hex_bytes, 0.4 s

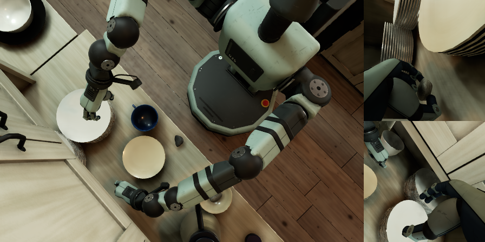R -230 786 140, 0 100 -3, -61 -3 -79, 55, tips 13 5 105, 20 71 106, 5 74 105, -9 34 56. L -208 1018 -126, -27 92 -29, 81 5 -59, 16, tips 14 -19 90, 14 -58 92, 5 -37 57, -9 -35 51. Camera 1048, -1 99 13, 100 1 0

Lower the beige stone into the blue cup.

8CE86089B79B8665E77417FF80F7F48008077FF7FF7DA8018008008008197B36BC8BBA4156AD61800800800800800800800800800800800800
